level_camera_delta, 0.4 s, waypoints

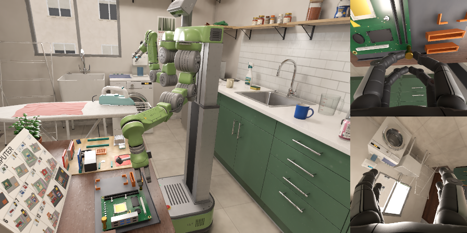R -297 126 1898, -44 62 65, -55 39 -74, 126, tips 18 -74 147, 18 74 147, -18 74 147, -18 -74 147. L -105 558 740, 17 98 5, -22 -2 98, 12, tips 19 14 147, 18 -14 146, -18 -6 144, -18 7 143. Base. Camera 1381, 1 34 94, 100 -4 0

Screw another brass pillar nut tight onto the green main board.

R500500500t500500500i500500500m500500500r500500500 L496500485500606500488t500489496i500513495m500504498r500495498 B500500500
